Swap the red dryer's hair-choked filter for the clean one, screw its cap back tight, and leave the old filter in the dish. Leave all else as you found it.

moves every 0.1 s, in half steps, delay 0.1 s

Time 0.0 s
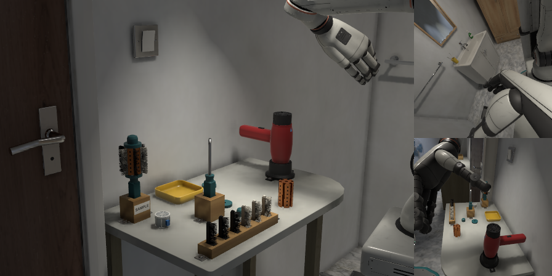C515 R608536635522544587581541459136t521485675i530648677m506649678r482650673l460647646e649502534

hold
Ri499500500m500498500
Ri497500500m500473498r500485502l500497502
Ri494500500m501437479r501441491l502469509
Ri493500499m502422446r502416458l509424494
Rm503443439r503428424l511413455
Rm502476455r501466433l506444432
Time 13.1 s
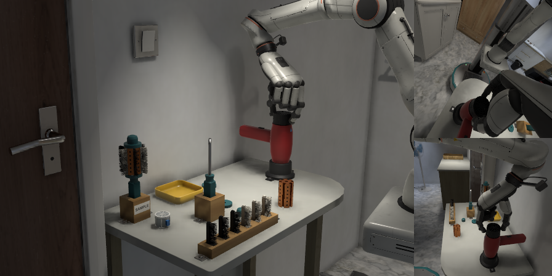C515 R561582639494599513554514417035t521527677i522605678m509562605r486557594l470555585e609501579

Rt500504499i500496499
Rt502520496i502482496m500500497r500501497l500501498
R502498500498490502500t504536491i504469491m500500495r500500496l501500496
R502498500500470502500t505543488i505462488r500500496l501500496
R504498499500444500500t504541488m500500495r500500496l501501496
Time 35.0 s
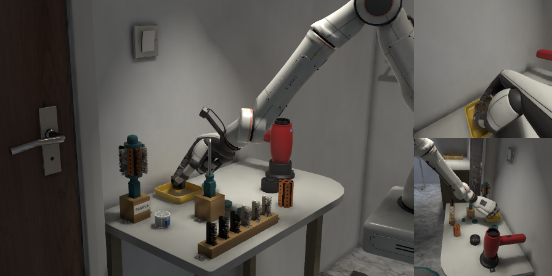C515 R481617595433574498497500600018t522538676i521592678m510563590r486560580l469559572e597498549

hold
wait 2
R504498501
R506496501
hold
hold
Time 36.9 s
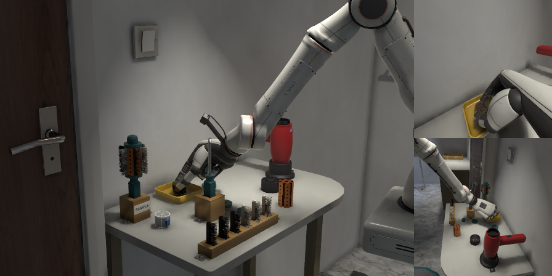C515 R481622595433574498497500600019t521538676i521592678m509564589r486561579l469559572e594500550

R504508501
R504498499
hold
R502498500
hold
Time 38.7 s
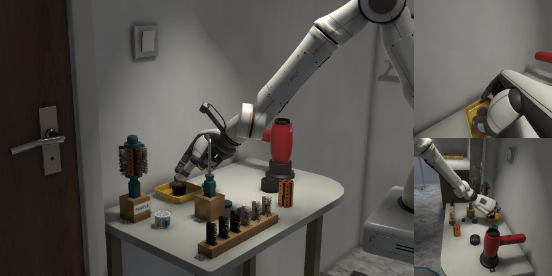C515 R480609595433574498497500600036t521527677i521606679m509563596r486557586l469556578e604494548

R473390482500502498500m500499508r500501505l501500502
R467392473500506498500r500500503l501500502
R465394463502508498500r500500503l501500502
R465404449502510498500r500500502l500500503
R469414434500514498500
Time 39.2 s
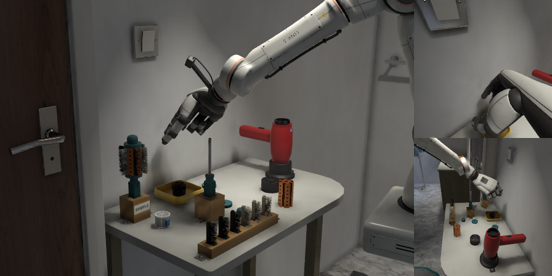C515 R472579588434575502502500600036t521527677i521607679m509561605r486558592l470556582e610491543

R477430415500516498500
R489452400499518496500l501499501
R506476391499520496500
R522502393499520496500
R537526396499520496500
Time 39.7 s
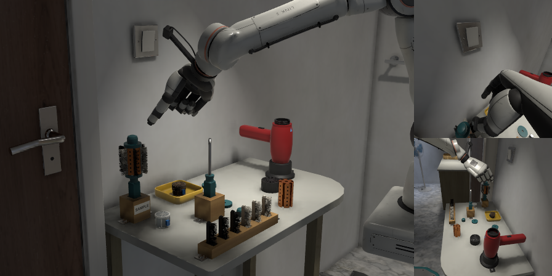C515 R470566563438577512519500598036t521527677i521607679m509561605r486558593l470555585e606493534

R545544407499520496500
R547560421499518496500
R549576433499518496500
R542592450499518496500
R531602466499516496500
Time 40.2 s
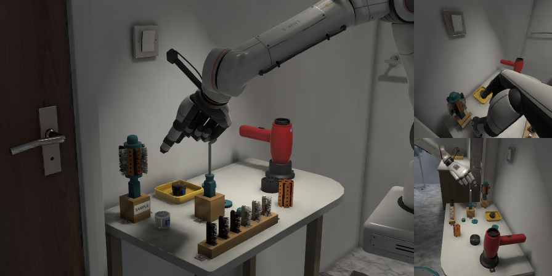C515 R483582541443579522537500593036t521527677i521607679m509561605r486558593l470555585e600497525

R512610488499514496500
R495606505497512496500
R484590515498508498500
R479566518
R484538513
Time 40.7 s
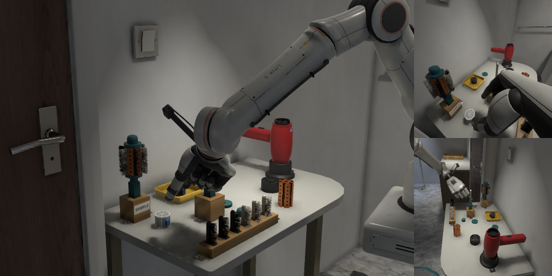C515 R483609540448581528547500588036t521527677i521607679m509561605r486558593l470555585e586508521

R491514508
R498502502
hold
hold
hold
R494506503
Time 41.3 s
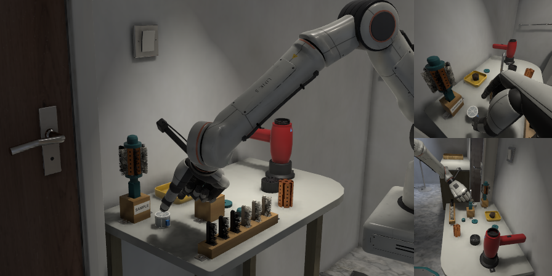C515 R481613541448581528547500588036t521527677i521607679m509561605r486558593l470555585e584509521

R487516506t500504500i500495500
R482526511t500503499i500496499
R478532512500500500500t501508499i501491499m500500498r500500498l500501498
R480532512t500501500i500497500m500500501r500499500l500501500
R484528511t500504500i500494499m500500499r500500499l500500499
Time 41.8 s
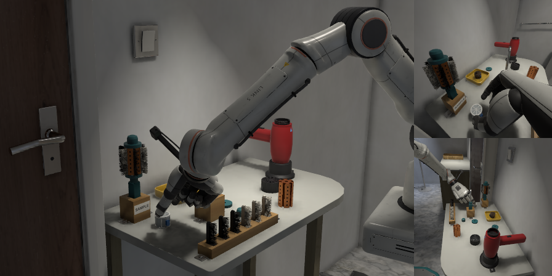C515 R476620543448581528547500588028t522532676i522600678m509561604r486557593l470556584e578515520

R489518508t499499501i499499500m500501502r500500501l500500501
R495508505t500503500i499495500
R500500502t500504500
Rt500505500i500495500
R502498500t500504500i500494500
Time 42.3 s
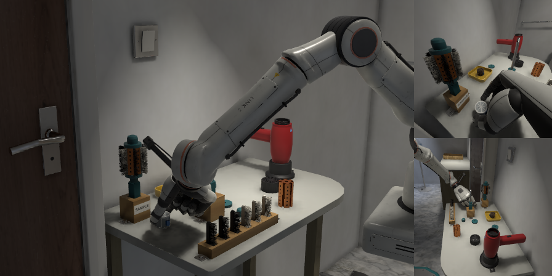C515 R473624544448581528547500588023t521535676i521596678m509562605r486557593l469556585e576517521

Rt500504500
Rt500502499i500497499
Rt500508498i501493498m500500497r500500498l501500498
Rt501513497i502487496m500499495r500500496l501501496
Rt501515496i502486496r500500496
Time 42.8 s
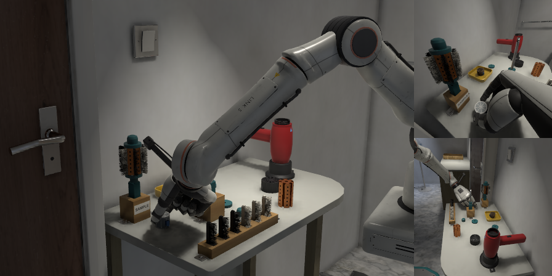C515 R473624544448581528547500588019t521538676i522593678m509562604r486557592l470556584e576517520

Rt501515497m500500495r500500496l501501496
R502492502m500500495r500500496l501501497
R502482502r500500496l501501497
R500460500502498498500m500500496r500501496l500501497
R500436500505496495500m500500496r500501496l500500497
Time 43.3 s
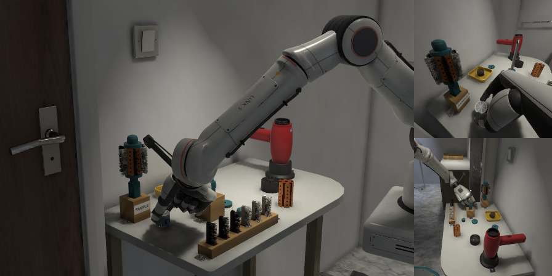C515 R473621544448581528547500589018t521538676i522593678m509562597r486557586l470558578e577516521

R498408498505492493500m500500496r499501496l500500497
R498388498505490493500m500500496r499501496l500501497
R503378506503488493500
R510378512501488496500m500501497r500502498l500501498
R523388531499488496500
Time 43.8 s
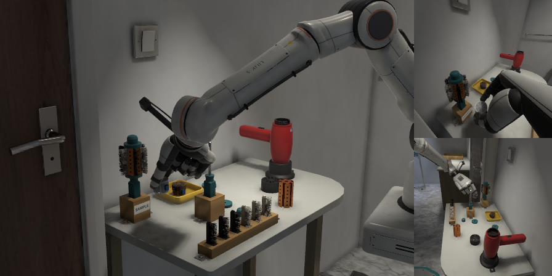C515 R473594545451583526538494592018t521538676i522593678m509562591r486559581l469559573e589504525

R535398549497488496500m500502498r500502499
R550412569495488497500
R562434579493492497500
R573456585491494497500
R580472588491496497500
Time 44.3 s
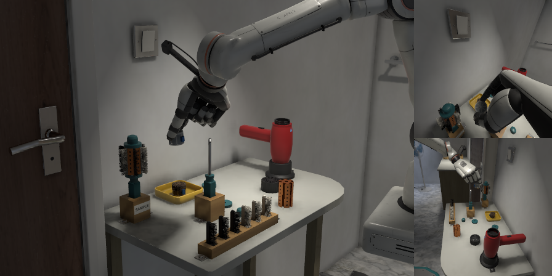C515 R485571561451585517527497596019t521538676i522593678m509564589r486560580l469559572e612491536

R584482589491500497500
R587490585491502497500
R591496582494502499500
R593498580494502501500
R597500579494504503500
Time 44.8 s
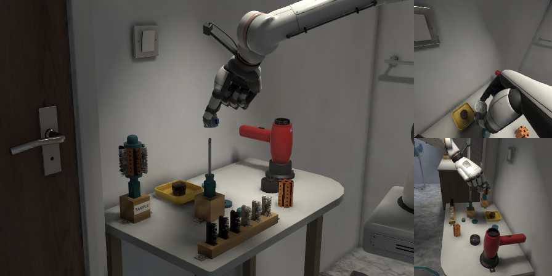C515 R508568584451587509526505597019t521538676i522593678m509564589r486560580l469559572e637486540

R596500577496504503500
R598500575498504502500
R598500575500506502500
R600500574505506503500
R598500573507506503500
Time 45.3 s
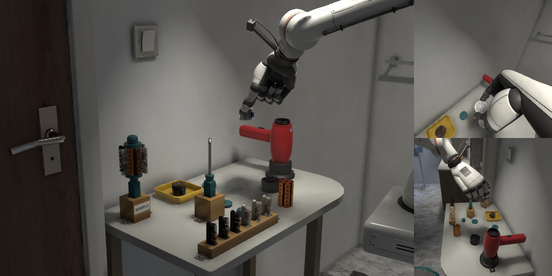C515 R534568605448585507527509596019t521538676i522593678m509564589r486560580l469559572e658488533

R597502571506508501500
R595506569508510499500
R597510571510510498500
R593512569510508500500
R582514563508508501500
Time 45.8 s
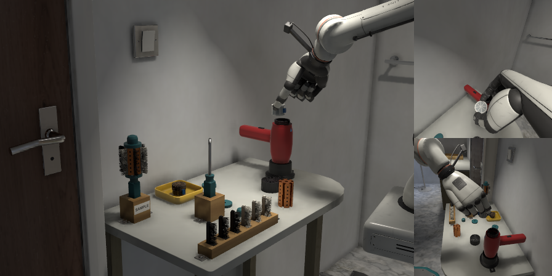C515 R560570626447583515532503595019t521538676i522593678m509564589r486560580l469559572e665492519

R566514552506508499500
R542510533506506499500
R519504517
R505502507
hold
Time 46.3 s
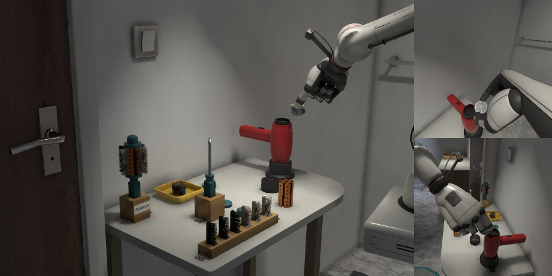C515 R572573636447582521535500594019t521538676i522593678m509564589r486560580l469559572e662492515

hold
hold
hold
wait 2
R498500500t502515497
hold
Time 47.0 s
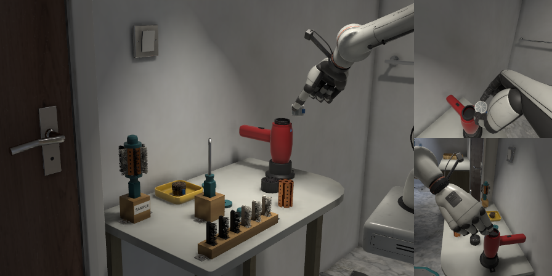C515 R572573636447582521536499593019t521538676i522593678m509564589r486560580l469559572e662492516

hold
R500500500
hold
R496500501
R487500504
R475502510
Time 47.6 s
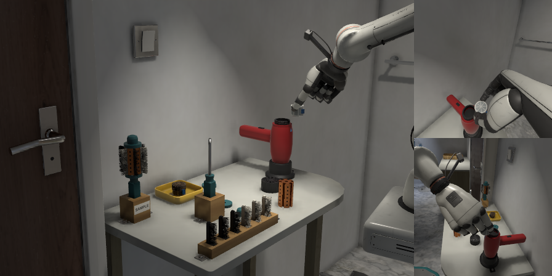C515 R571573636447582521536499593019t522539677i522593678m509564589r486560580l469559572e661491517

R466502514
R462504515500498500500
R464508512
R473510509500498502500
R487510504
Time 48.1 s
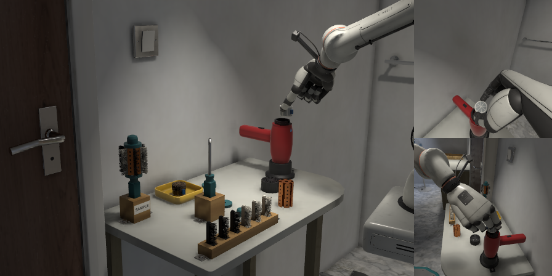C515 R562574639447582520535499594019t522539677i522593678m509564589r486560580l469559572e655488526

R496506503
hold
hold
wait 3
R502502500
R502506498
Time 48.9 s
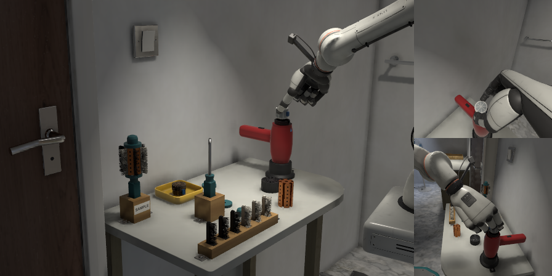C515 R561576640446582520535499594019t522539677i522593678m509564589r486560580l469559572e655488526

R500506498
R498504498
R498502502
R501502504
R504502501
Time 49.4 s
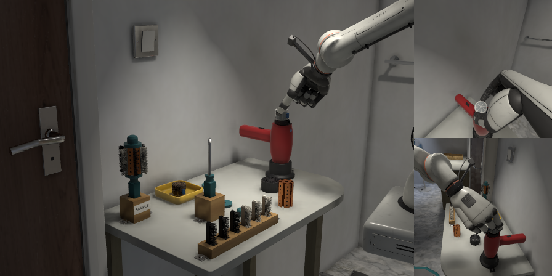C515 R561577640446582520535499594019t522539677i522593678m509564589r486560580l469559572e654488527

R504502497
R502502498
R498504498
R498508500
R500512500
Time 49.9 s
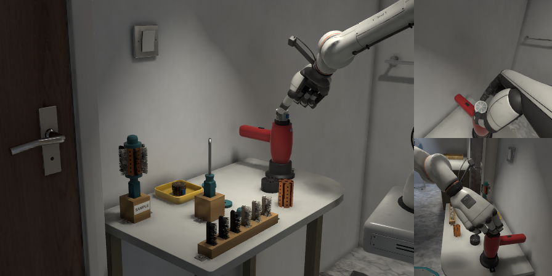C515 R561577639446582521535499594019t522539677i522593678m509564589r486560580l469559572e654488527

R500500500
hold
hold
hold
hold
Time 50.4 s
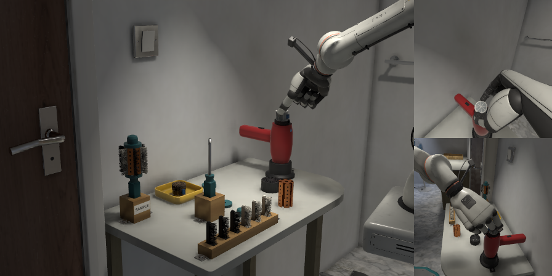C515 R561578639447582520535499594019t522539677i521593678m509564589r486560580l469559572e654488527

hold
hold
Rt501520494i503481495
Rt501522494i503479495
Ri503478494
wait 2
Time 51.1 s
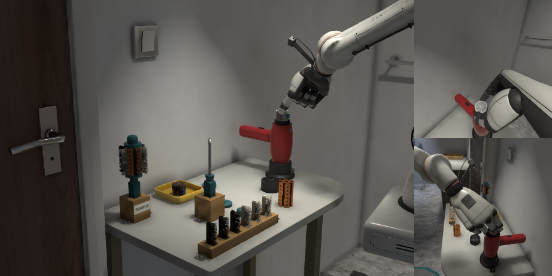C515 R561578639446582520535499594018t521539676i521593678m509564589r486560580l469559572e654488527

R500498500500500502500
R501494496503502504500
R501494496505502505500
R500498498
R498502500
R500504502
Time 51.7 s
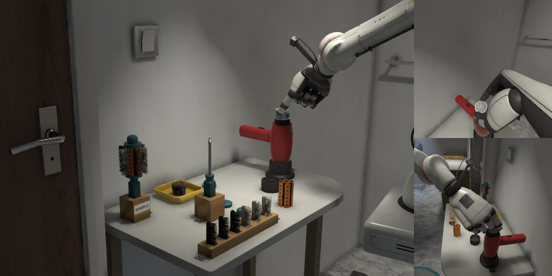C515 R561577639444580523535498593018t521539676i521593678m509564589r486560580l469559572e655488526

hold
R504502499
R502504498
hold
R498506500
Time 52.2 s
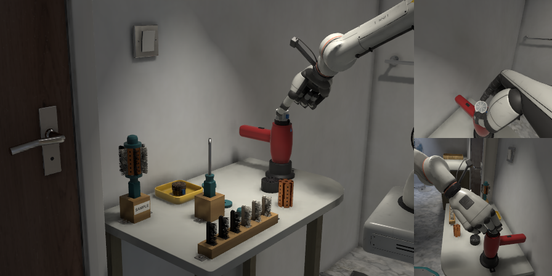C515 R561577639444580523536498593018t522540676i521593678m509564589r486560580l469559572e655488526

R498510500
R500514500
R500518500
R498498500
hold
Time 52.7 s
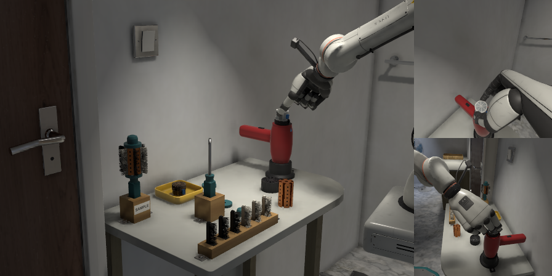C515 R561578639444580523536498593018t522540676i521593678m509564589r486560580l469559572e655488526

hold
hold
hold
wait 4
R500498500499500492500
R498494502497500480500
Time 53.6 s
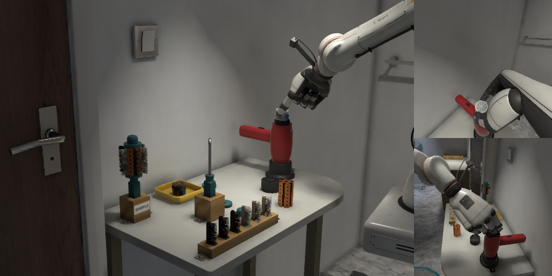C515 R561578639445580522536498593018t522540676i521593678m509564589r486560580l469559572e655488526

R494494501497498480500
R494500499
R498502500
R501502504
R503502504500500500500
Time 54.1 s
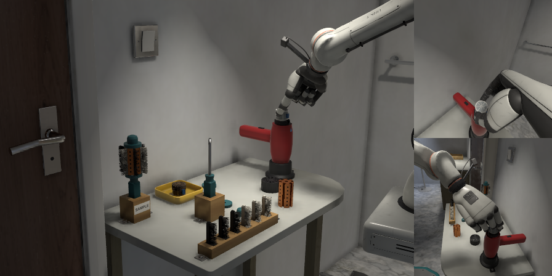C515 R560577639453586521534496594018t522540676i521593678m509564589r486560580l469559572e653487529

R504502499
R502502498
R498502498
R498504498
R500508500
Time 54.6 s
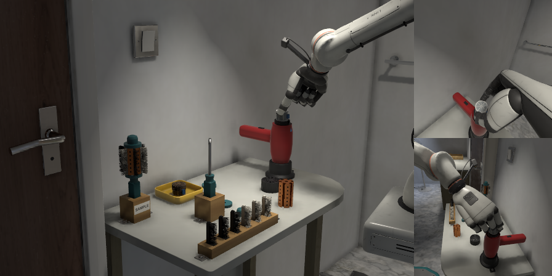C515 R560578639453586521534496594018t521540676i521593678m509564589r486560580l469559572e653487529

R500510500
R500510500
R500510500
R500512500
R500512500
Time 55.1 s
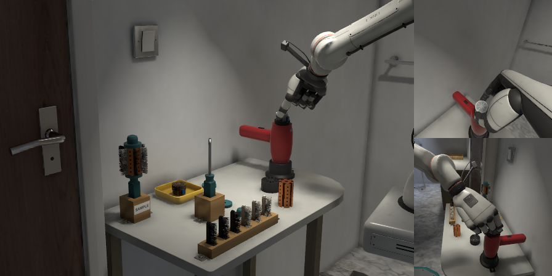C515 R560581639453586521534496594018t521540676i521593678m509564589r486560580l469559572e652487530

R500510500
R500510500
R500510500
R500512500
hold
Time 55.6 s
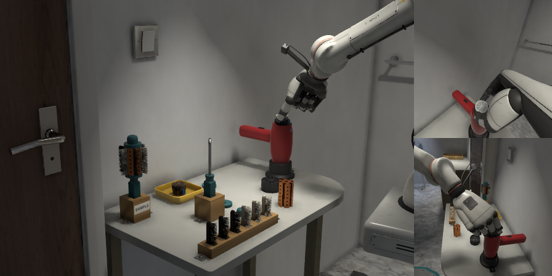C515 R561582639453586521534496594018t522540676i521593678m509564589r486560580l469559572e651487530

R500500500
Rt500521494i504477493
hold
hold
hold
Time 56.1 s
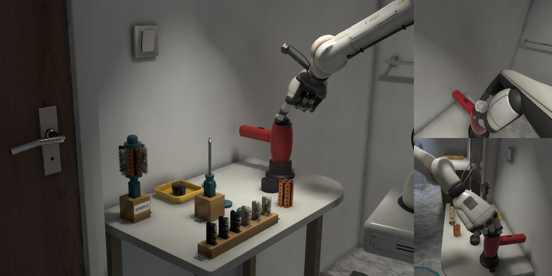C515 R561582639453586521535496594018t522540676i522593678m509564589r486560580l469559572e651487530

hold
R498502500t500513497i502486496
Rt500502500i500498500
Rt500499500i500501500
Rt500498500i500501500
R500496500t500498500i500501500
R498488500t500498500i500502500
R496478501t500493500i500507500m500499505r500499502l501498503
R490470500504494499500t500490500i500511499m500498510r500499505l501497504
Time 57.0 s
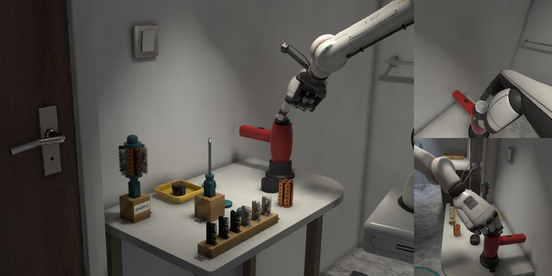C515 R560581639453586521534496594023t522537676i521597678m509564589r486560580l469559572e652487530

R481470495516476489500i500509499m500498512r500496507l501497508
R472476493529460477500t500499500i500499500m499499510r500498508l500499505
R468482489535450470500t500497500i500502500m499500507r500500506l500499503
R469484487535448468500t500492500i500507500r500500506l500500502
R470484481535446468500t500490500i500510500r500500503l501500502
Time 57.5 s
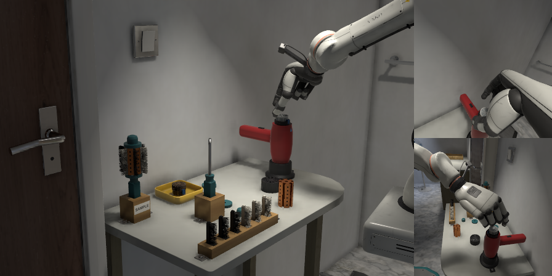C515 R554574638463589527501471596034t522528676i521606678m509562604r486558590l469556580e655488528

R470484477534448472500m500500501r500500503l501500502
R466482467520450486500r500500502l501500503
R464484455502454502500
R475496446481464517500
R488516439464472524500l500500501
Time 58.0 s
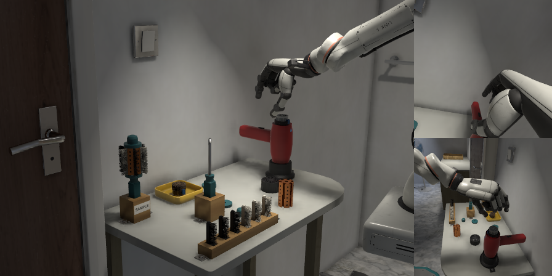C515 R545571629462589527455457579048t522519676i521614678m509562605r486557594l470556584e658489524

R500538439464472512500
R505558444475466494500
R507568456492456475500
R505562471508448464500
R504562477515444459500
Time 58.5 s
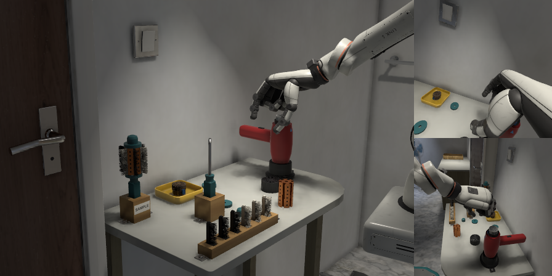C515 R545584613465594497429476566048t522519676i521614678m509562605r486557594l470556584e651487527

R503568479515444457500
R503582483511444456500
R502590486505448459500
R501584492499462468500
R499564496497480480500
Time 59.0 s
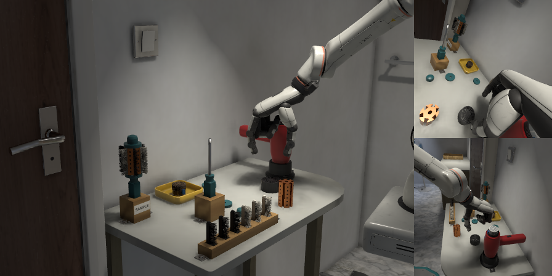C515 R548607608507600500402506520048t522519676i521614678m509562605r486557594l470556584e636486546

R502540498496492490500
R502520500497498496500
hold
R500500500
hold
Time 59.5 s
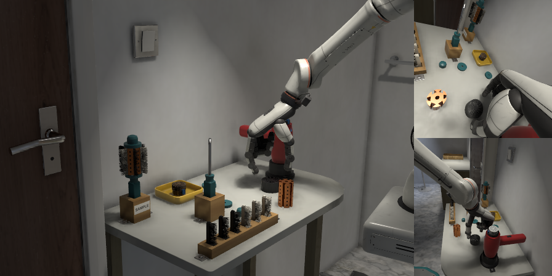C515 R548615608514599498402514513048t522519676i521614678m509562605r486557594l470556584e631487550

hold
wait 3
R504498497
hold
hold
hold
